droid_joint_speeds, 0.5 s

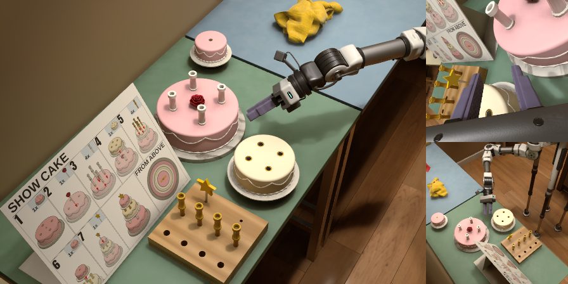R joints 40 80 -94 118 -110 32 49, 699 328 141, 26 83 -49, 66 -53 -54, 38. Torso joints 613. Base. Camera -121 974 1199, 56 -36 -75, -55 -84 -1

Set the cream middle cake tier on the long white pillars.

[0.67, -0.55, -0.29, 0.22, 1.00, -0.17, -0.67, 0.25, 0.001, 0.000, 0.000, 0.000]
